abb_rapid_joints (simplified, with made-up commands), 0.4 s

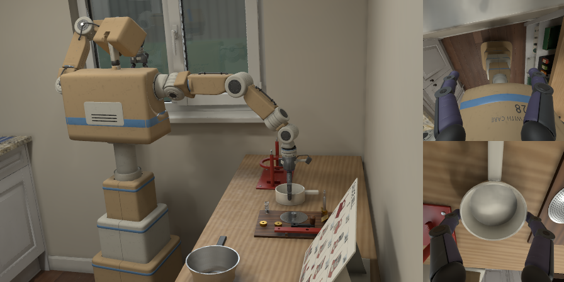R joints 37 100 -127 57 0 41 -108, -29 -770 45, 0 0 -100, -98 -21 0, 113, tips 0 -66 146, 0 64 147. L joints 151 -2 -103 92 -71 60 -83, 281 38 422, 0 0 -100, 0 -100 0, 126, tips 0 75 146, 0 -74 147. Torso joints 559. Base. Camera -1723 -1160 783, 88 37 -29, 37 -93 -7
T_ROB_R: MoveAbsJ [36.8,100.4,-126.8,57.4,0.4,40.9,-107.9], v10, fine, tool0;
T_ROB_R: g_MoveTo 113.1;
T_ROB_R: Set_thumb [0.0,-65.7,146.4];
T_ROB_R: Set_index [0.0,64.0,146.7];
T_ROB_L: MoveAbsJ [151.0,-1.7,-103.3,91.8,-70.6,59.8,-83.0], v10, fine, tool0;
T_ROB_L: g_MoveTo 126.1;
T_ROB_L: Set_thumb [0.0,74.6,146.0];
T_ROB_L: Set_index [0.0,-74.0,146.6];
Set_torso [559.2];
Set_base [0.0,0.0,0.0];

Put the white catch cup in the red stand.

T_ROB_R: MoveAbsJ [34.0,102.2,-122.7,59.1,-1.5,40.9,-109.5], v50, fine, tool0;
T_ROB_R: g_MoveTo 95.4;
T_ROB_R: Set_thumb [0.0,-46.5,148.9];
T_ROB_R: Set_index [0.0,34.6,149.1];
Set_base [0.1,0.0,0.0];
